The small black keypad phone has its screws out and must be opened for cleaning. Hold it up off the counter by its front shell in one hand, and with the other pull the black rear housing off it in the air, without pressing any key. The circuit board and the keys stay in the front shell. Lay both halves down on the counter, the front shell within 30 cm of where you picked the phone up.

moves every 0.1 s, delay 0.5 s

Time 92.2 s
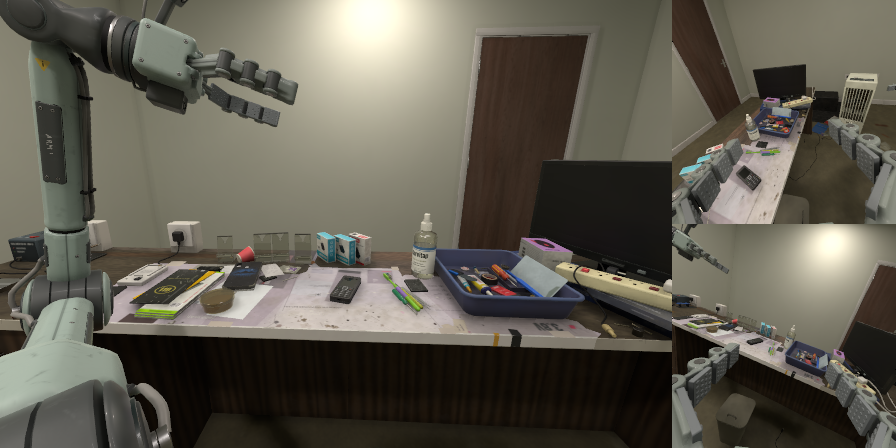C514 R582514267476507597597495524116e610579160 L483485348590529532535491407116e408550334

hold
L501504503500499501500
L503510508499498501500
L507520516497495503500
L510530524495492506497
L511537529493490508500
L511539531493489509488
L512539531493488509500
L512539531492487509482
L512539530492487509500
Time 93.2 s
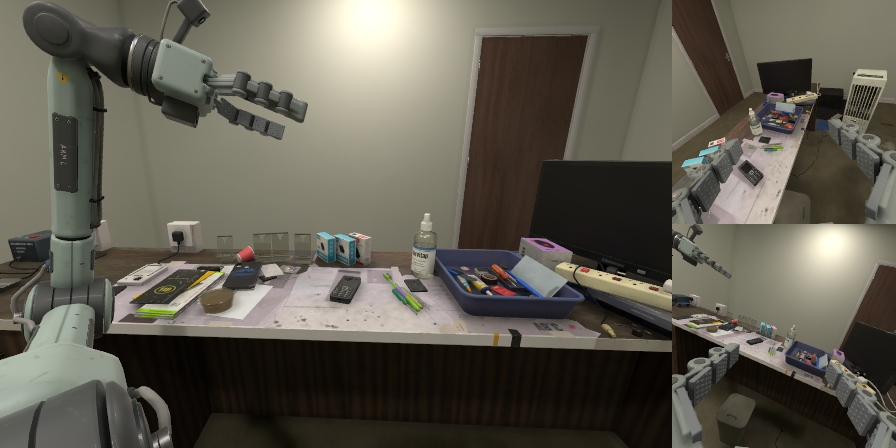C514 R582514267476507597597495524116e610579160 L486493355586536537543489410116e408553333

L511539530493488509492
L511539531493488509500
L512539531493488509488
L512539530493487510500
L511538530493487509488
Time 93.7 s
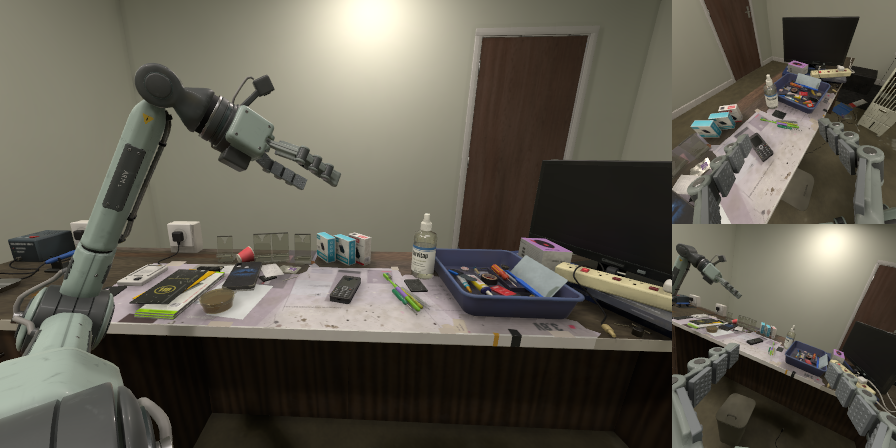C514 R582514267476507597597495524116e610579160 L492515372569555548564486424097e407554332

L511539530492488509500
L511540530492488509494
L510541528493488509500
L510542525493488509500
L508542523494489507500e518475511
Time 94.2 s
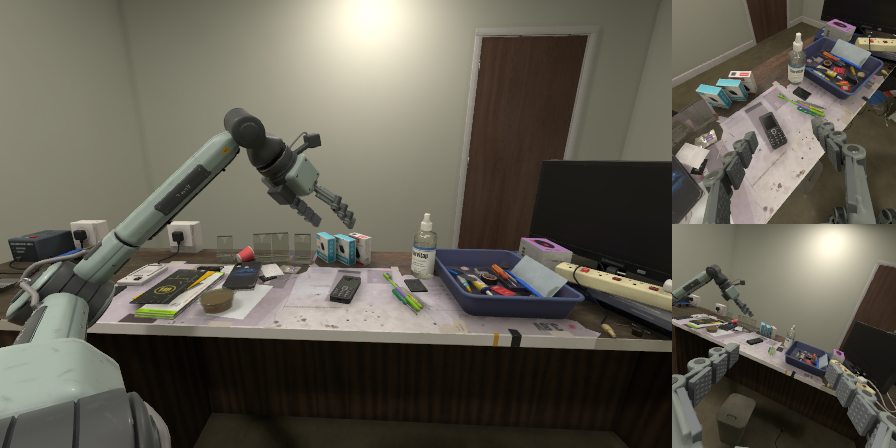C514 R582514267476507597597495524116e610579160 L498536389546572552582490443074e408545334

L507542520496492505500e518483510
L505537515498495503500e513490507
L504525509499497501500e507496504
L502515504
L501505501500500500500
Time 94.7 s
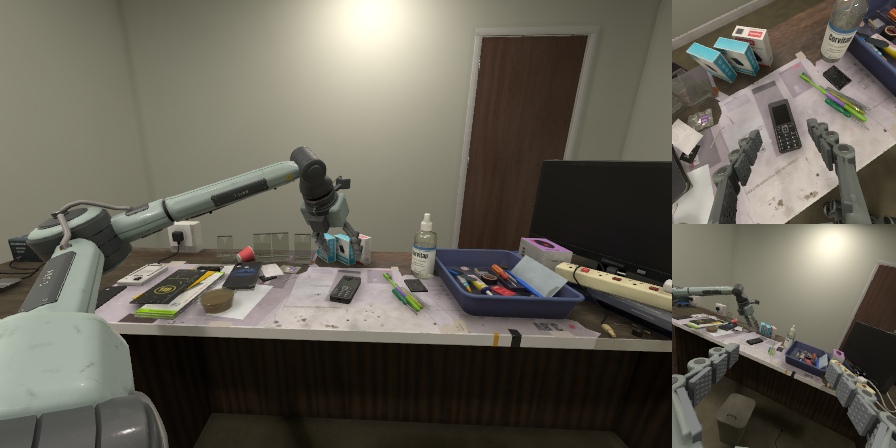C514 R582514267476507597597495524116e610579160 L504559404521585548593498463068e415527340

hold
L500499500
hold
hold
L501504501
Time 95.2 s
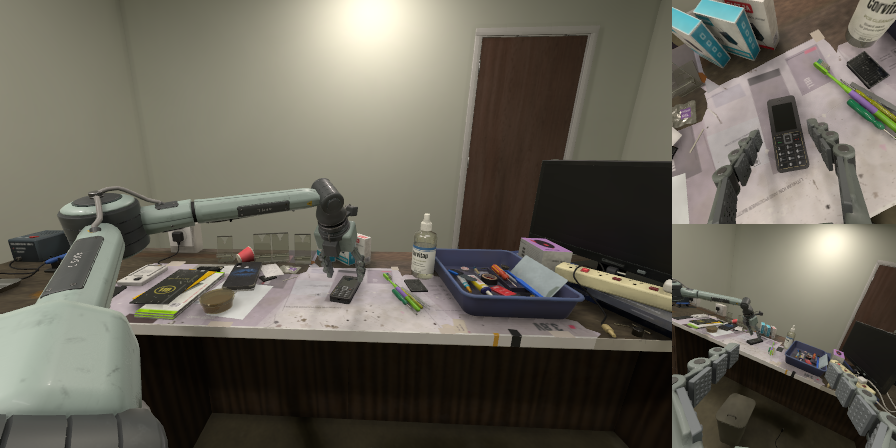C514 R582514267476507597597495524116e610579160 L505572408516587547595500468068e420524342

L502509503
L502512504
L502512503500501500500
L502510502
L501508502
L500504501
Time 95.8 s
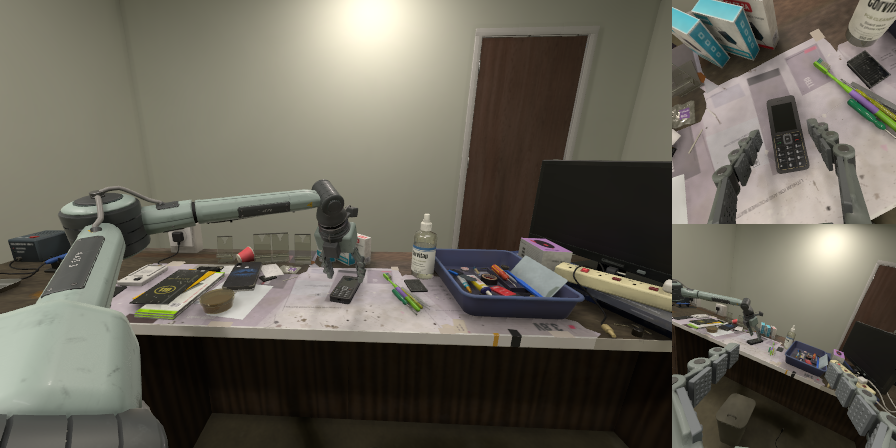C514 R582514267476507597597495525116e610579160 L506574409516587547595500468068e420524342

hold
hold
L500500500500500500472
hold
hold
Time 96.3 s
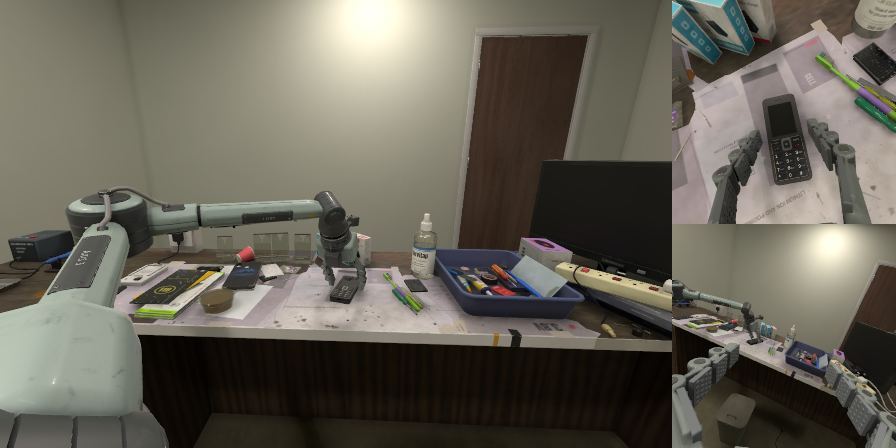C514 R582514267476507597597495525116e610579160 L506579410516587547594500467068e421524342

hold
hold
hold
hold
hold
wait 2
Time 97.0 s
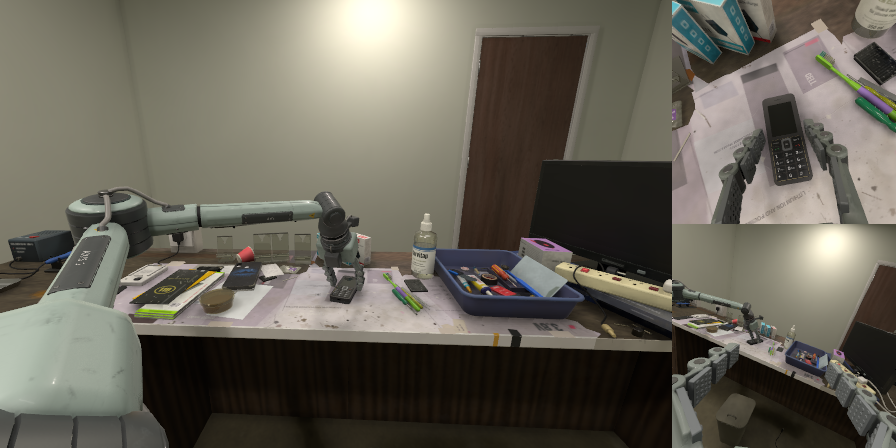C514 R582514267476507597597495525116e610579160 L506579410516587547594500467051e421524342

R498503509499500502500 L501493500500500497500
R495506520498500505500 L501487500499500494500
R492509533497499509500 L501484499497499489500
R489512543495498513500 L501485499496499485500
R487514549494498516500e509504548 L501486499496499483500
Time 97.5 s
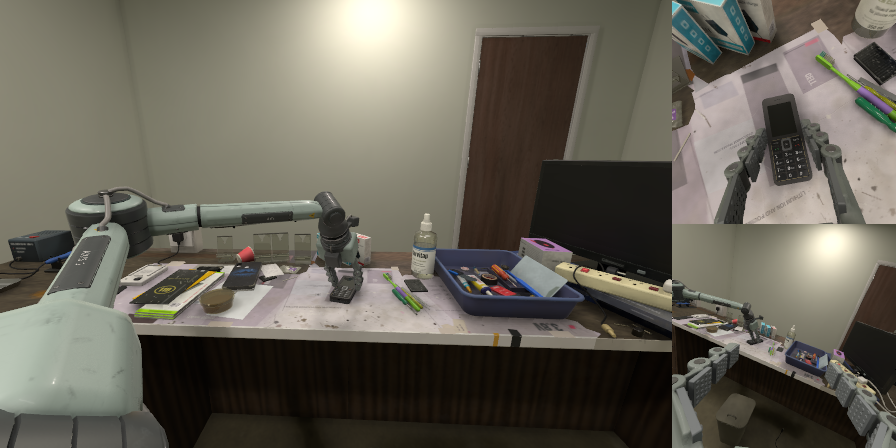C514 R582514267476507597597495525116e610579160 L506579410516587547594500467051e421524342

R487514550493498518493e504508552 L502487499496499482500
R487514550493498518500 L503487498495499482500
R487514550493499518486 L503486497495499482500
R487515550493499518500 L502487496496500482500
R488514550493498518480 L503488495496500482500
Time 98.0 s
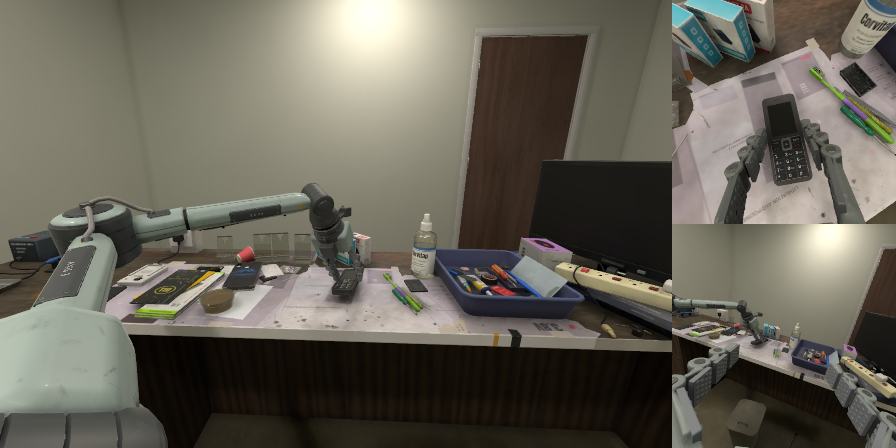C514 R578519283472509596596512526116e614578176 L507572409532584543593481469051e414531339

R488514550493498518500 L504488494495499482500
R488514550493499518490 L504488494495499483500
R487514549493499518500 L503488493496499483500
R487514550494499518491 L504489492496499482500e492521488
R487514550494499518500 L505490492496500482500
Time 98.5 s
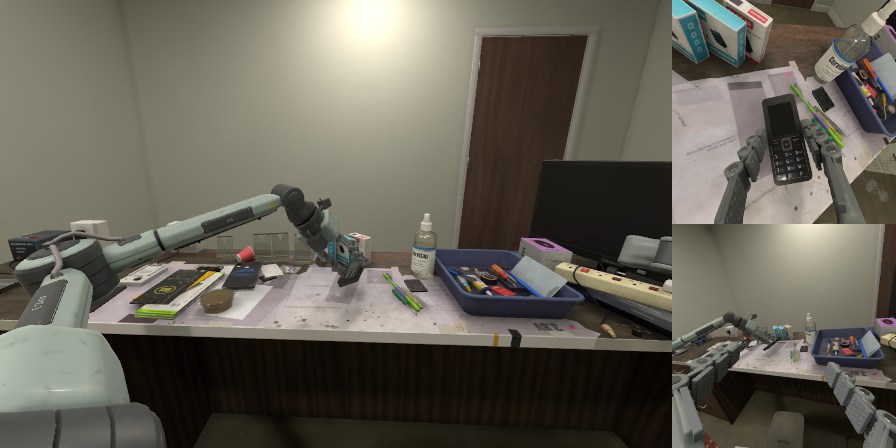C514 R571526311465511593584547526105e611583202 L508564408559572537581448473051e407544334

R488515550493498518492 L504491491496500482500
R488514550493498518500 L504490491495499482500
R487514550493499518492 L505492490495499482500
R487514550493499518500 L505493490496500482500
R484514549493499518500 L505493490496500482500
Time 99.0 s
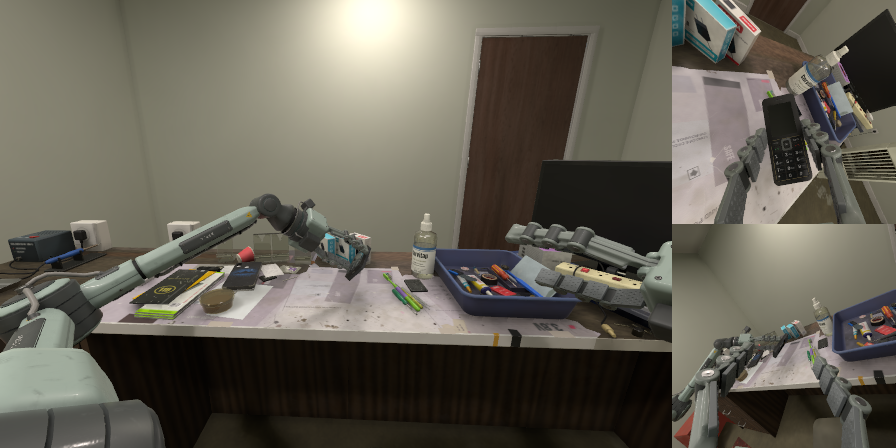C514 R564534338458510590562575521081e601586225 L511558404579552533559422480051e403555328

R479513547493499518500 L505492490495499483500
R473512544494499517500 L505492489495499483500
R465511537495500513500 L504493489496500482500
R460509528496500510500e479491519 L504493490496500483500
R465505518498500506500e493489511 L504494491497500487500
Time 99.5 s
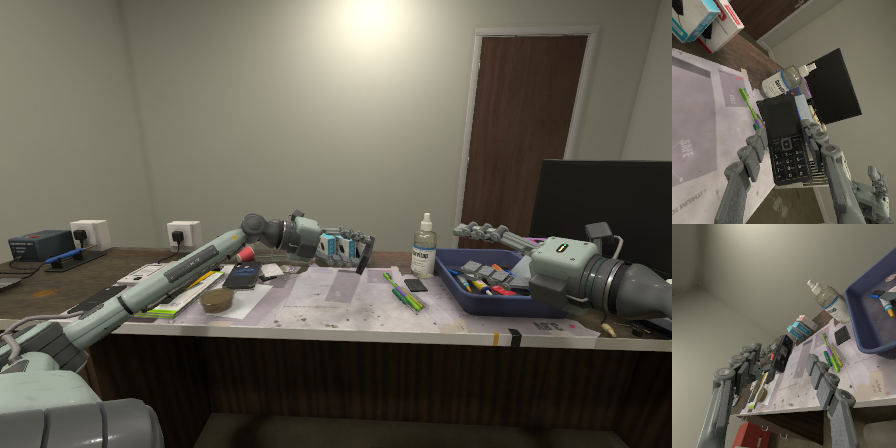C514 R557541366452506587533594511068e587585243 L513553399592525531530405488051e403569321

R476503509e501491505 L503495493498500492500
R488501503499500501500e502495502 L502498496499500496500
R496500500e501498500
hold
hold
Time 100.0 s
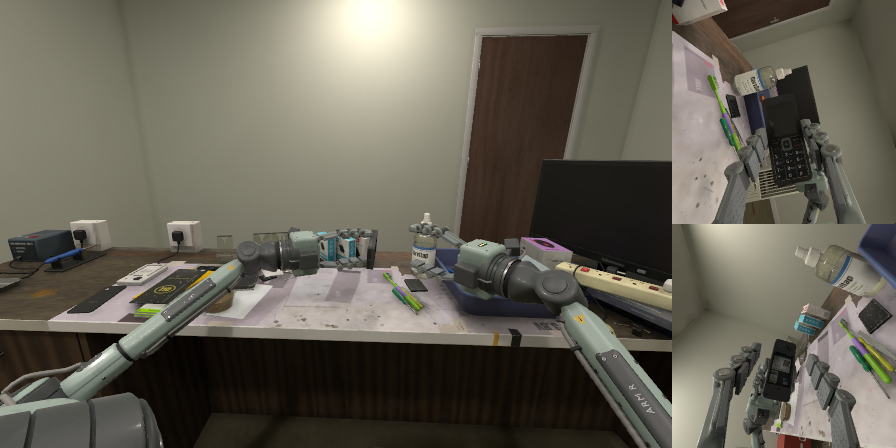C514 R539547386448502586508600503068e575580256 L516549393595497531498400496051e407585314

R495500501
R490500502
R487500503
R487500503e499496503
R489501502e504494502
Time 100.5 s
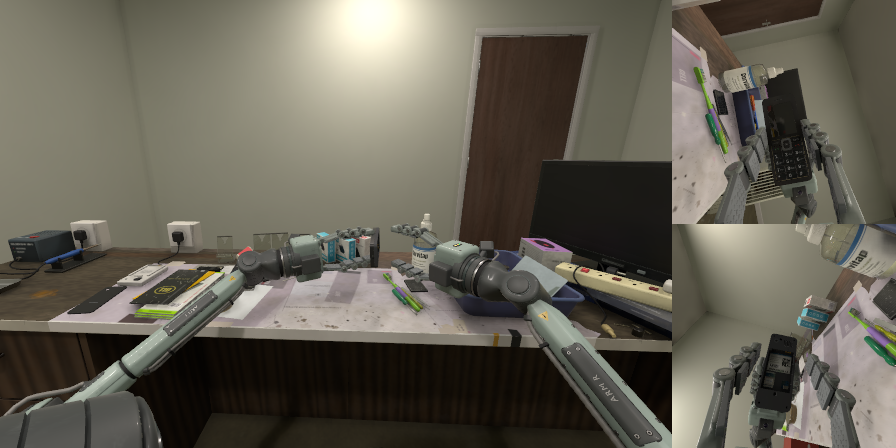C514 R534548387449502586507600502068e576579256 L516549391595492531493400498051e407586313

R492501501e505494501
hold
hold
R500500500
R500500500500500500472
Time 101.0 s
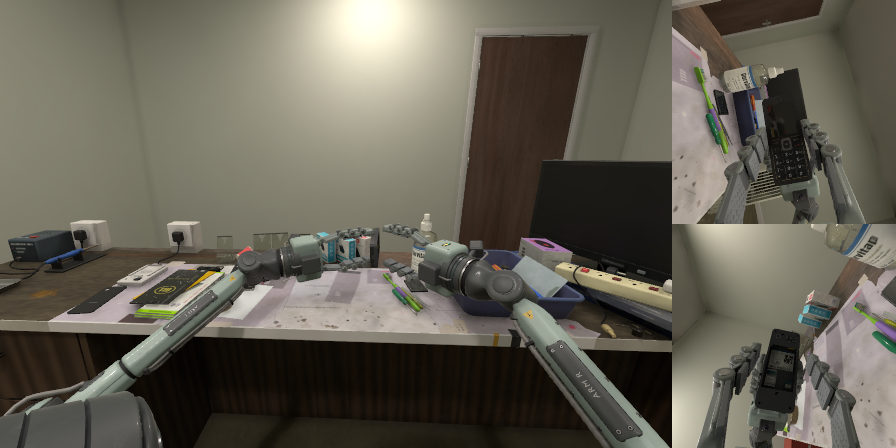C514 R529547388448502586507600502068e575577258 L516549392595492531493400498051e407586313

hold
hold
hold
hold
hold
hold
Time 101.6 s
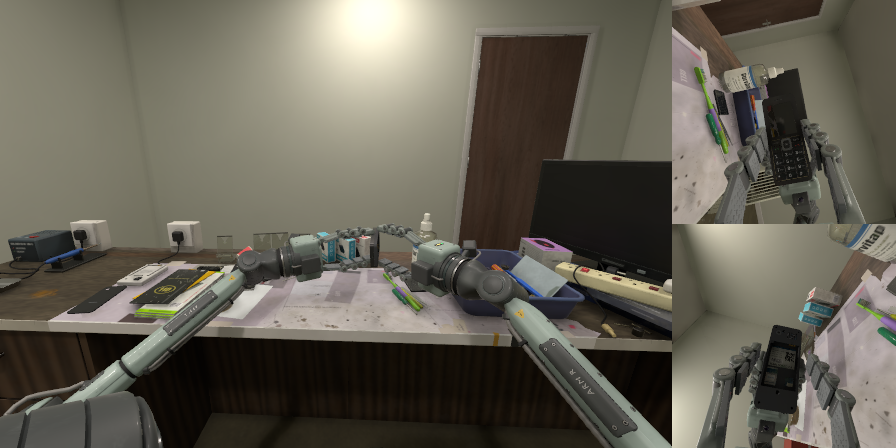C514 R527548388449502586507600502068e575576258 L516549392595492531493400498051e407586313

hold
hold
hold
R504499499
R509499498
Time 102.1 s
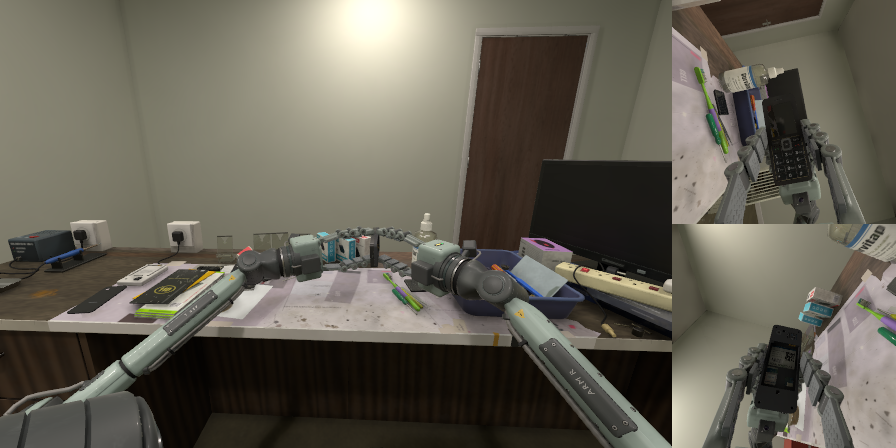C514 R527548388449502586507600502050e575576258 L516549392595492531493400498051e407586313

R517499497
R523498496
R530498496
R534498496
R517498496
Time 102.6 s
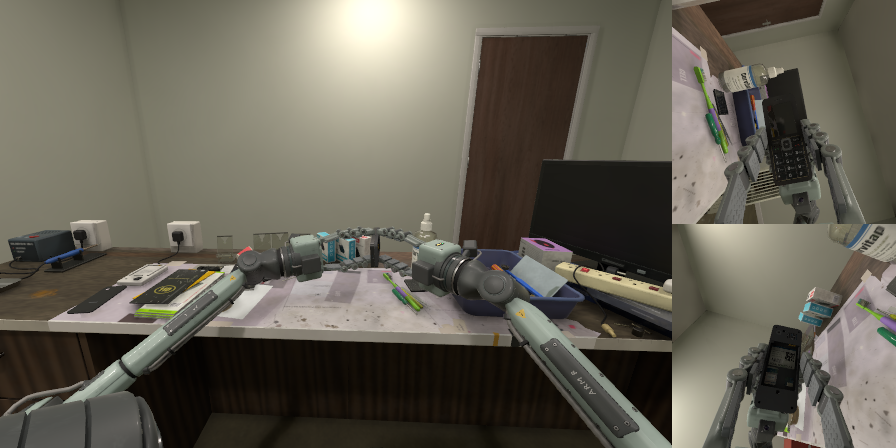C514 R528548388448502586507600502050e576576257 L517549391595492531493400498051e407586313

R511499498
R506500499
hold
hold
R498502499500499497500 L496501501501500503500
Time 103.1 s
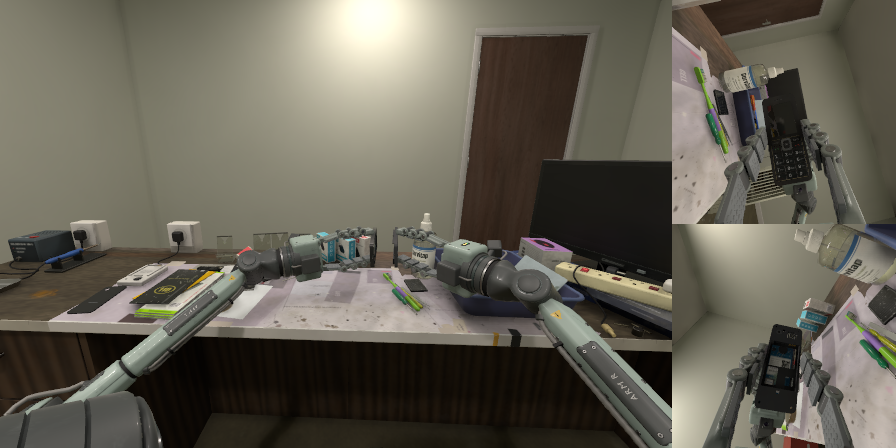C514 R539547386449502586507600502050e580576255 L516549392595492531493400498051e407586313

R495505498501498494500 L492502503502500506500
R493507498501497490500 L489503504503501511500
R491509498501495486500 L487505505503501515500
R491509498502494484500 L487505505504501517500
R492508499502494483500 L487505505505500517500
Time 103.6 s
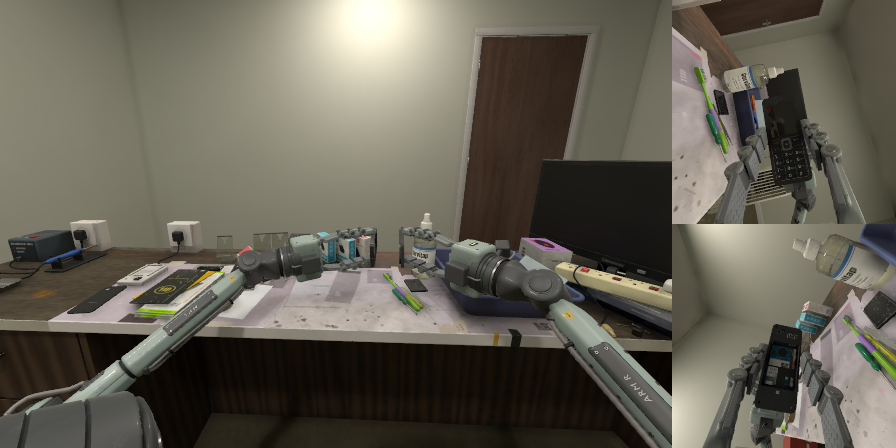C514 R540547386448503585509600502050e581576254 L516549392595494531495400497051e407586313

R492509499501494483500 L488505505505500517500
R491508499501494483500 L488506505504501517500
R492508500502494484500 L488506505504501518500
R492509501502494484500 L488506505504501518500
R492509501502495483500 L488507505504501517500
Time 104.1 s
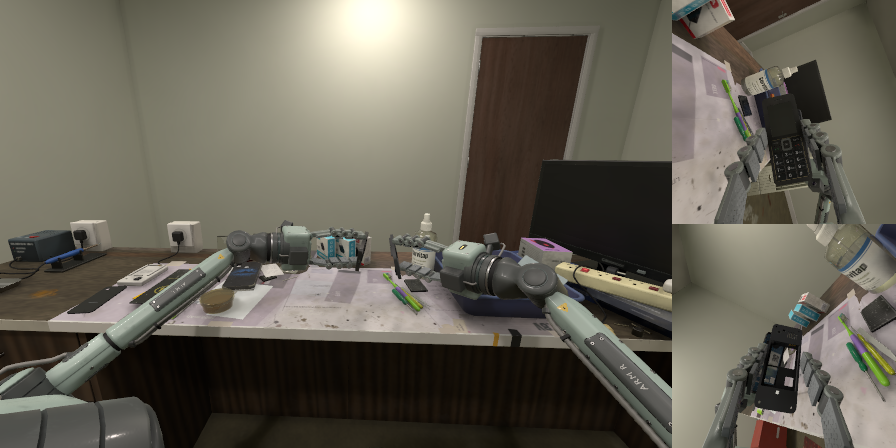C514 R536552385443514581534594507050e582572256 L509551394594517530521403490051e401574316

R492509501502495483500 L488508505505501517500
R493509501501494483500 L488508505505501518500
R494509501501494484500 L489509505504501518500
R494510500502494484500 L490510505504501517500
R495511500502494483500 L491510505505501517500
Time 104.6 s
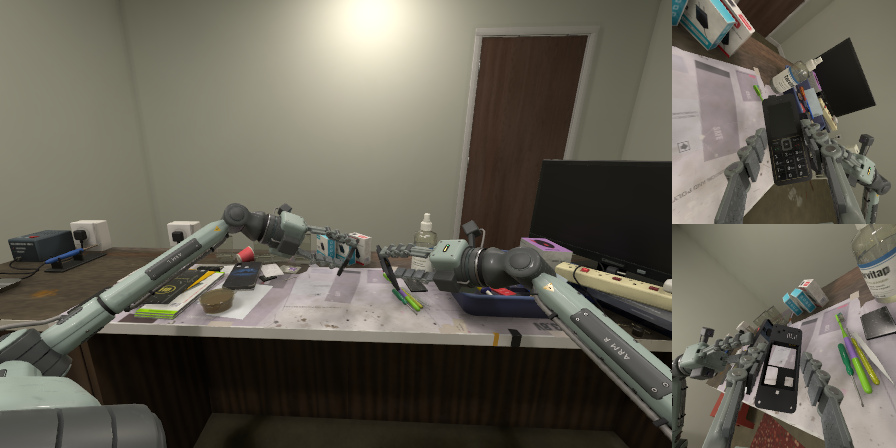C514 R531556385441530575560578515050e582565259 L502555397584545531551416482051e400564320

R496510501501495483500 L491511504505501518500
R496510501501495483500 L492512503504501518500
R497511500502494484500 L494513503504501517500
R497512500502494484500 L495514503504501517500
R498512500501494483500 L495514502505501518500
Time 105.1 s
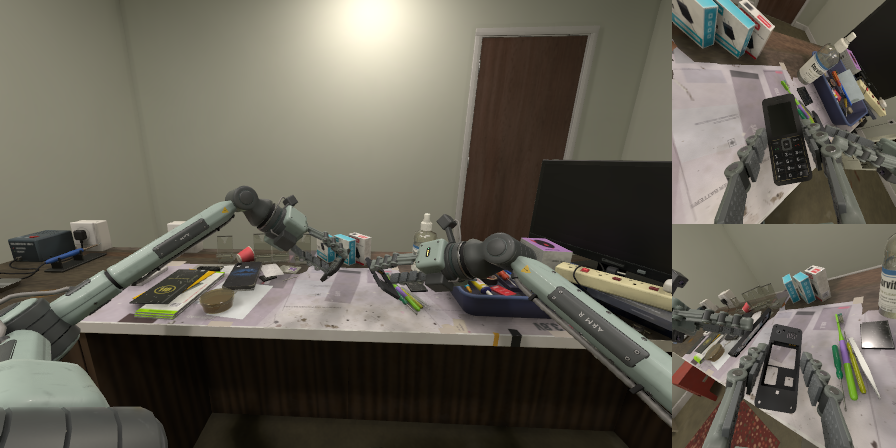C514 R528562385445546570579555526050e580557263 L496560400566567535575439474051e401555325

R498511500501494483500 L496514501505501517500
R499512500502494484500 L497515501504501517500
R500513501502495484500 L497517501504500517500
R500516500501496486500 L498519501504500514500
R500517499501496490500 L499521500503501510500
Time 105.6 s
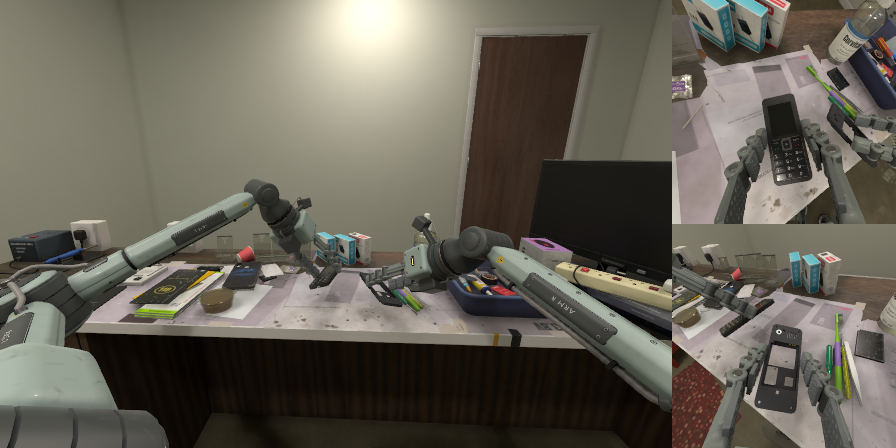C514 R526568385455560566589527536050e577551266 L492567402541582540590470468051e403548329

R500515500501498495500 L499518500501501505500
R500510500 L500511500
R500505500 L500505500
hold
hold
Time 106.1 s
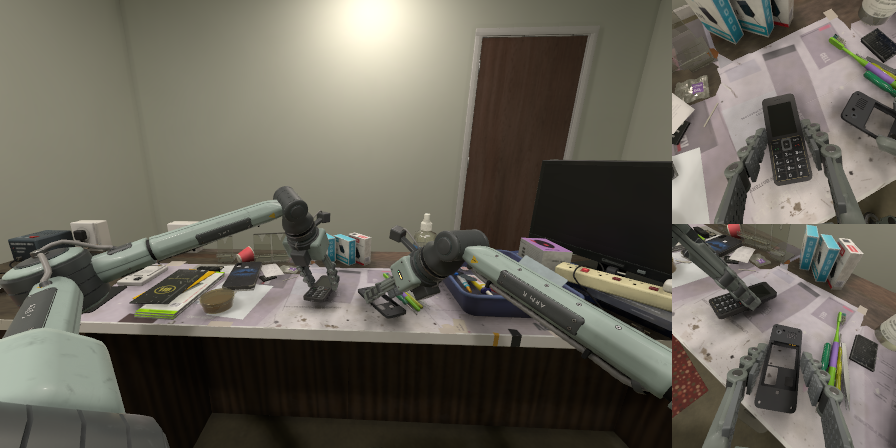C514 R526576385467569564589501545050e575548267 L491577402518587546594499466051e407542334

hold
R500501500500499500518 L500500500500500500517
hold
hold
hold
hold
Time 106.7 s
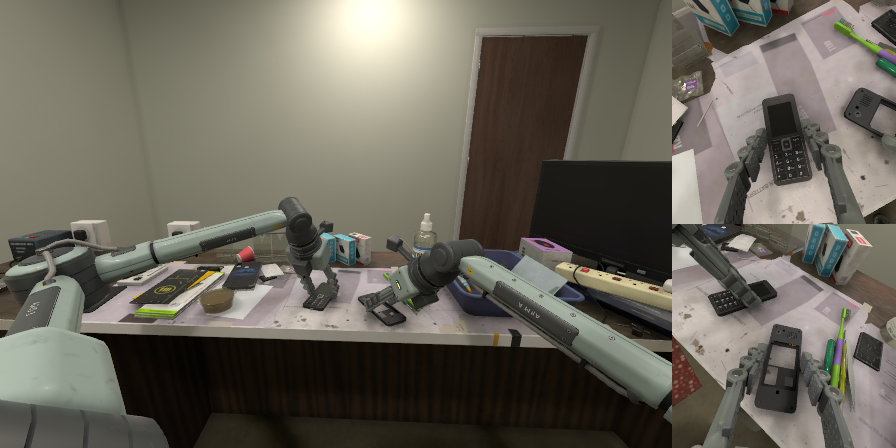C514 R526579386467569564589500545050e575550267 L491580402517587546594500466051e407542334

hold
hold
hold
R500496499 L500497499
R500491498 L500491499
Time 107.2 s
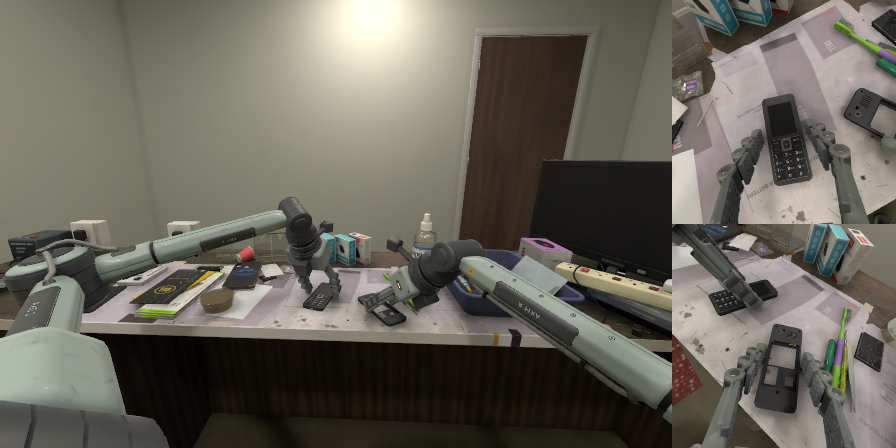C514 R526579385467569564589500546065e575550267 L491580402517587546594500466068e407542334

R502483496 L499482497
R504474493 L498473495
R506468489 L497466492
R507469485 L496465489
R507475486e513492493 L496471490
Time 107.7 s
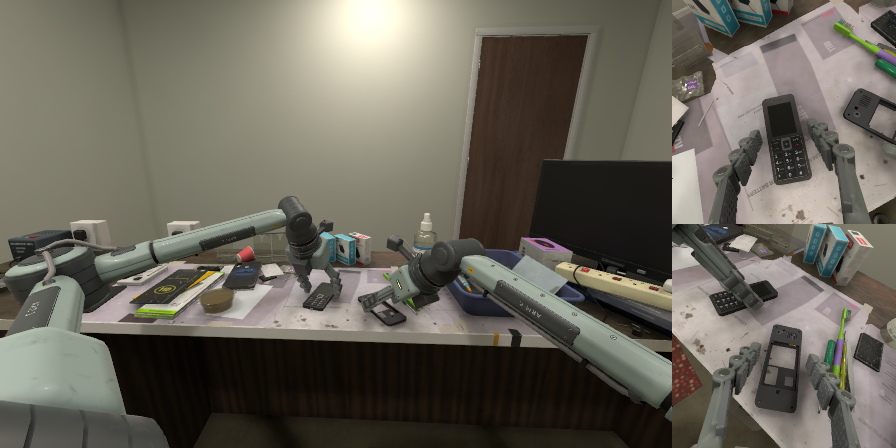C514 R526577385467569564589500546068e575549267 L491578402517587546594500466068e407542334

R505482490e508495496 L498480493
R503491495e504497498 L499489496
R501497498
hold
hold
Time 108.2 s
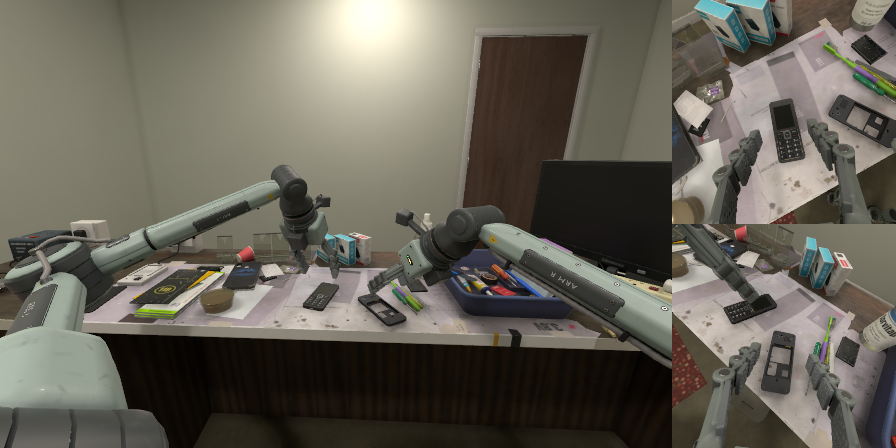C514 R529563379467569564589500546068e582543264 L489562397517587546594500466068e408541334

hold
hold
hold
hold
hold
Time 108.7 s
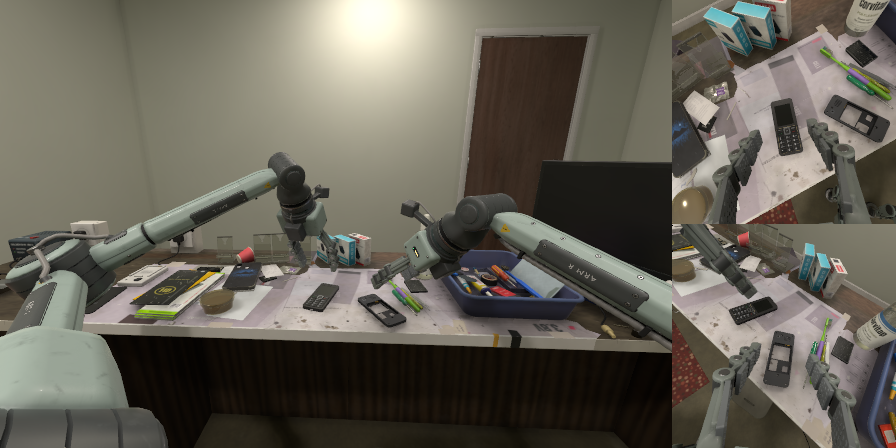C514 R530560377467569564589500546068e583542263 L489559396517587546594500466068e408540334

hold
hold
hold
hold
hold
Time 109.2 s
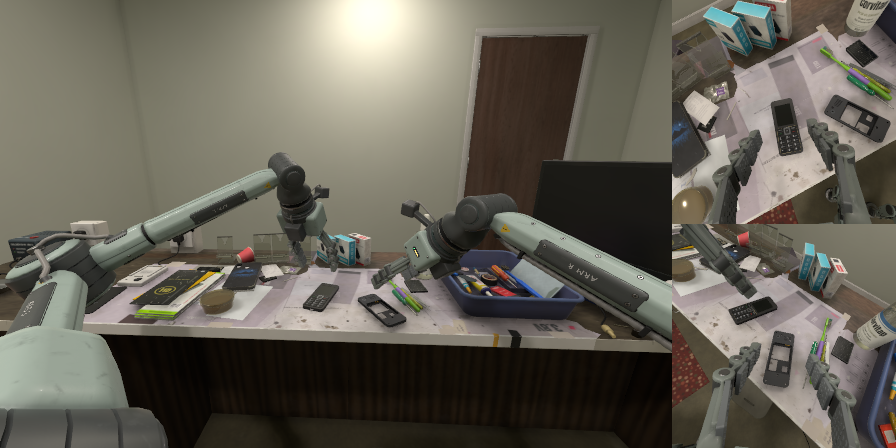C514 R530560377467569564589500546068e583542263 L489559396517587546594500466068e408540334

hold
hold
hold
hold
hold
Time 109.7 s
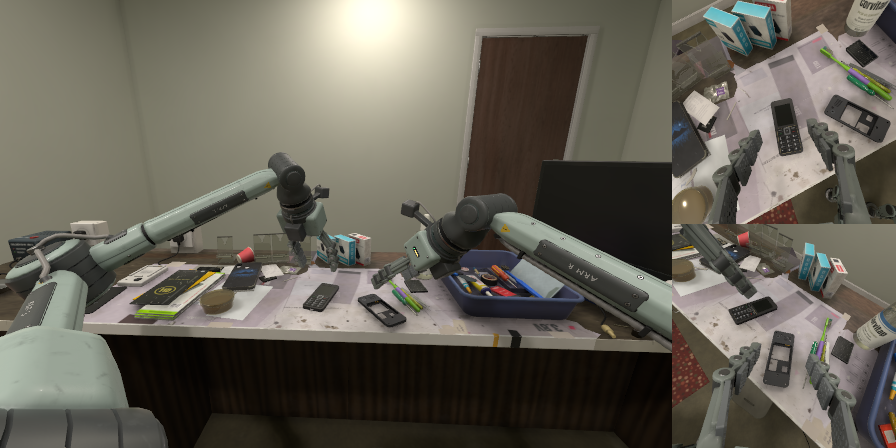C514 R530560377467569564589500546068e583542263 L489559396517587546594500466068e408540334

done
